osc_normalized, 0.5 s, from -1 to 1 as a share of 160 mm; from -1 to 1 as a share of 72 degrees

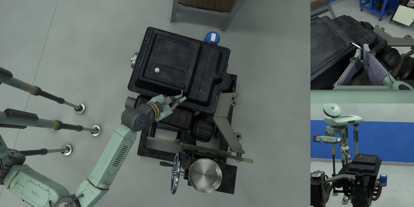R 396 728 1028, 7 81 -58, 100 -8 0, 4. Camera 476 552 1885, -14 9 -99, 56 83 0

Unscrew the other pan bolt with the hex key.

[-0.035, 0.028, 0.006, -0.002, -0.007, -0.712, 1.00]
